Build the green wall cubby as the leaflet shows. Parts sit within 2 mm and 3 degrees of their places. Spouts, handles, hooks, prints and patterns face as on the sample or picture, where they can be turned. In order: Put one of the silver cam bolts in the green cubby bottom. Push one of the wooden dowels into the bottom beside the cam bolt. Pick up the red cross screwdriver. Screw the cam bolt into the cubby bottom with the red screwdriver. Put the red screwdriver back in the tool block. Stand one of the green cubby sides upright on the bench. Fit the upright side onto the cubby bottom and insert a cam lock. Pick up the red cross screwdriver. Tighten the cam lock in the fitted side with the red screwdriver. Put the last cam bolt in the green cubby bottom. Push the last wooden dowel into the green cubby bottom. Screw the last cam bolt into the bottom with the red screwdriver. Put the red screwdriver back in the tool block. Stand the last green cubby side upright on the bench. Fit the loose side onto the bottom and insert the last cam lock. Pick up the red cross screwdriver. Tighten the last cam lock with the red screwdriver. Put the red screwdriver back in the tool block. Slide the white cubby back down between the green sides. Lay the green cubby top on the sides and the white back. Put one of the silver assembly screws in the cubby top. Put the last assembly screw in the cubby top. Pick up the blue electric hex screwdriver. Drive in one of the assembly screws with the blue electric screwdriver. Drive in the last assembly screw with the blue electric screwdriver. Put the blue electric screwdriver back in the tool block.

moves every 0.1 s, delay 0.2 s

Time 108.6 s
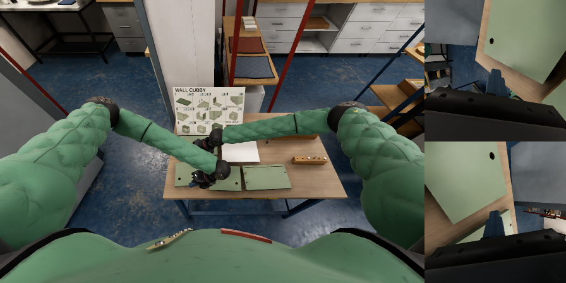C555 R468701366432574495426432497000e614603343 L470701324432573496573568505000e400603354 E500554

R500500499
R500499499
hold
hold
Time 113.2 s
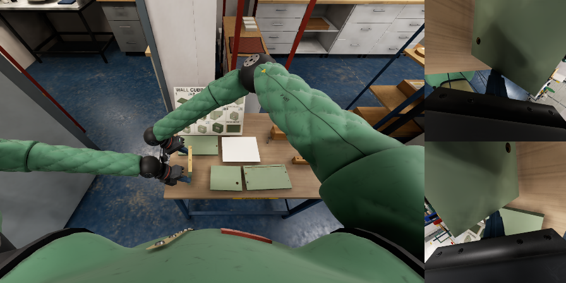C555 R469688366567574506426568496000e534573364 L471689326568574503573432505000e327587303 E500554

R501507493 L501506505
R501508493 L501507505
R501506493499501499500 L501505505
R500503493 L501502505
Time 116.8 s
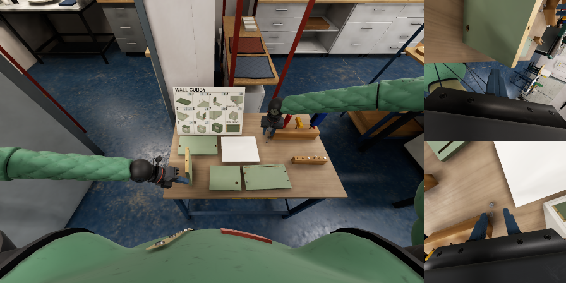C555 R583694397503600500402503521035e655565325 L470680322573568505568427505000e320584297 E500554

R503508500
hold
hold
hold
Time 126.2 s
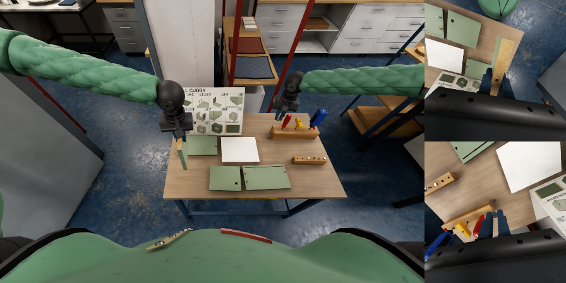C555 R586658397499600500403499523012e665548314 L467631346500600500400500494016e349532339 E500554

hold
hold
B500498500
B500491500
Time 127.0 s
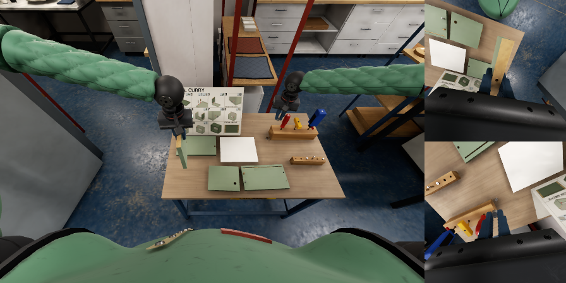C555 R587657397500600500403500523012e669548313 L468629346501600500400501493016e353531338 E500554

L503497498 B500452501
B500450500
B499451500
B499452500
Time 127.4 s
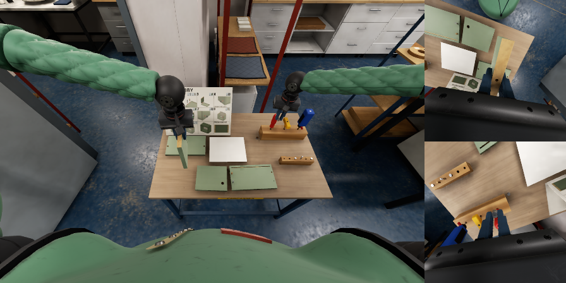C555 R586658397499600500403499523012e668548313 L468628346500600500400500494016e351531338 E500554

B500457501
B500461500
B499470500
B499480500
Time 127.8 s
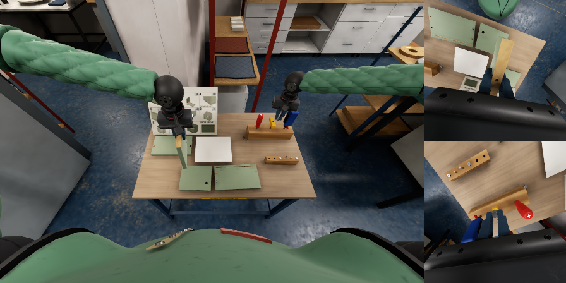C555 R585658397499600500403499523012e666547314 L467628346500600500400500494016e349531338 E500554

B500489500
hold
hold
hold
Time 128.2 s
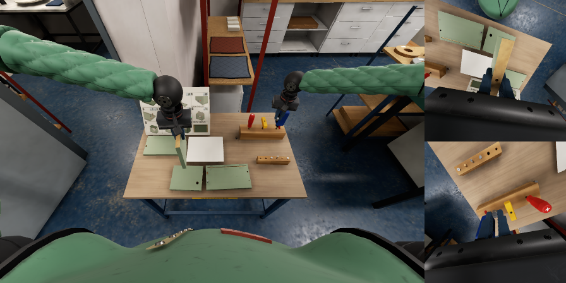C555 R584658397499600500403499523012e663547314 L466628346500600500400500494016e346531337 E500554

hold
hold
R501499499 L505502498
L508508497
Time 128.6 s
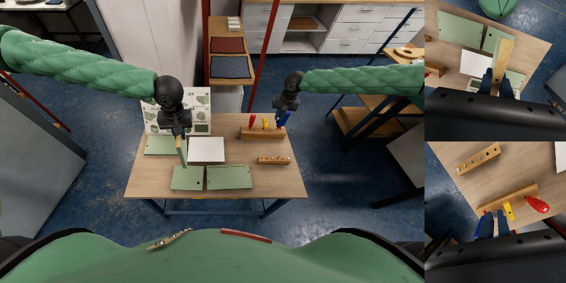C555 R586658397500600500403500523012e666547314 L468628346500600500400500493016e350531338 E500554

L515518495
L521527494500501500500
L526534493
L530537492500501500500e537528528
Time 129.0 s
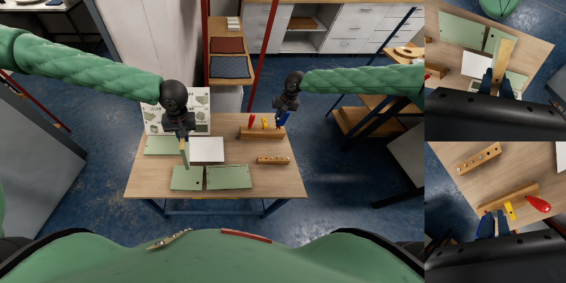C555 R585658397499600500403499523012e665548314 L472635345500600500400500494016e356536345 E500554

R500498498 L532539491500502500500
Re496504506 L532538491e540530524
L530535492500501499500
L526532493500501499500
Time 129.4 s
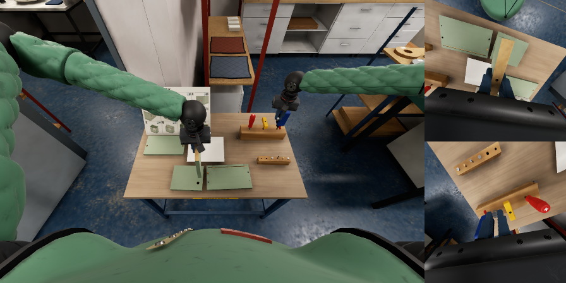C555 R586658397499600500403499523012e665548313 L486652342499600500400499496016e374549355 E500554

L520526494
L514518495500501500500
L508509497
L504503497
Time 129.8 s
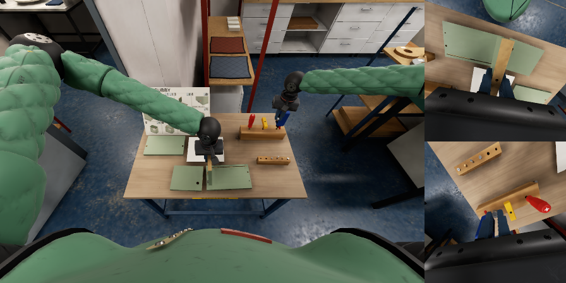C555 R585658397499600500403499523012e664548313 L496666339500600499400500497016e384559360 E500554

L501500498
hold
hold
hold
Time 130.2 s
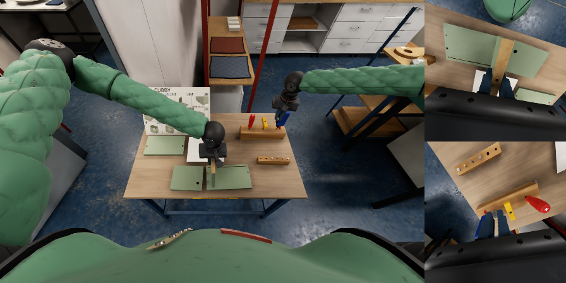C555 R585658397499600500403499523012e665548313 L498668339500600499400500498016e386560361 E500554

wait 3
L497499499
L495499499
L492500498
L489500499e494499497
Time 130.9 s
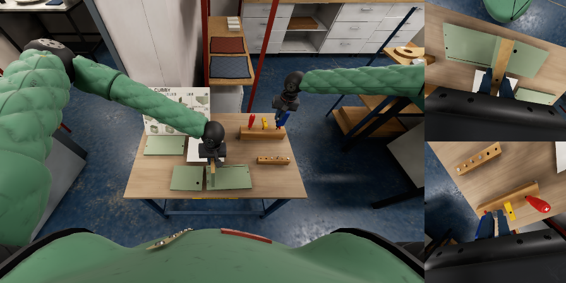C555 R585658397499600500403499523012e664548313 L497668339500600499400500498016e385560360 E500554

L487501499e494497497
L488502499501500500500e493499497
L491503499
L495504499
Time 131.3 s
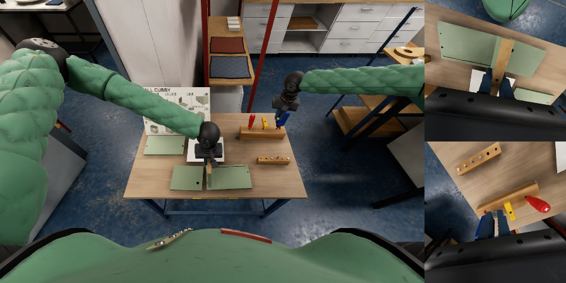C555 R585658397499600500403499523012e665548313 L493669339500600500400500498016e382559359 E500554

L498505499
L499505499
L500505499
L499505498
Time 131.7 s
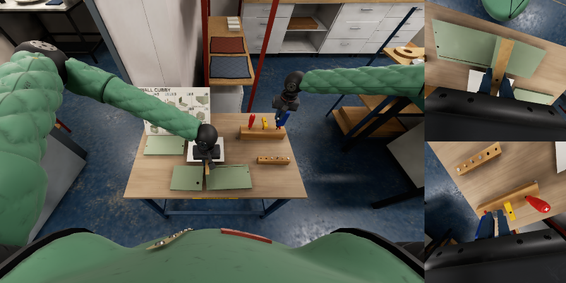C555 R585658397499600500403499523012e665548313 L492672339500600500400500498016e381561359 E500554

L499504498
hold
L499499499
hold
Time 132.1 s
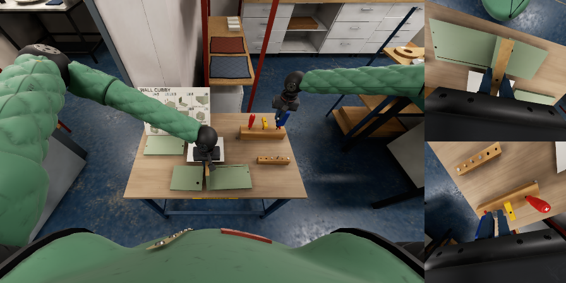C555 R585658397499600500403499523012e665548313 L492674339500600500400500498016e381563359 E500554

hold
L499500499
L499501499
L499504499500500500500
L499507499
L499509499
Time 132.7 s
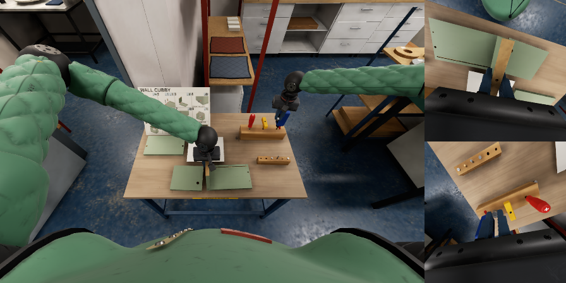C555 R585658397499600500403499523012e665548314 L492674339500600500400500498016e381563359 E500554

L499511499
L499513499
L499515499
L499517499
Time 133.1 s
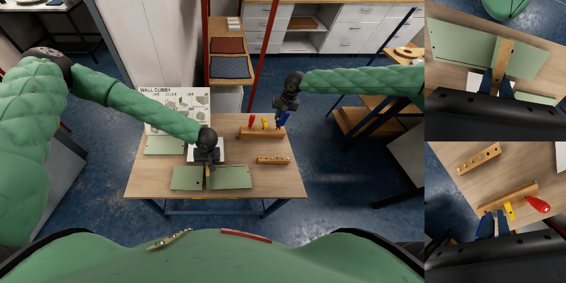C555 R585658397499600500403499523012e665548314 L492677340499600500400499498016e382565359 E500554

L499518499
L499518499
L499518499
hold
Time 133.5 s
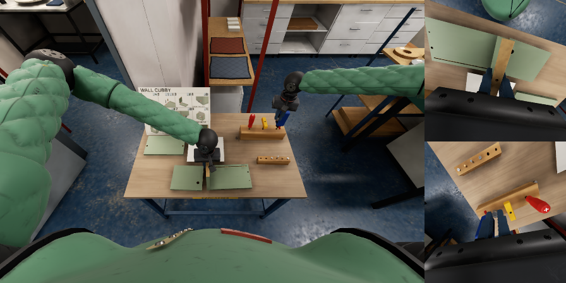C555 R585658398499600500403499523012e665548315 L492678340499600500400499498016e382566360 E500554

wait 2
L499516499
L499514499
L499508499
L499503499
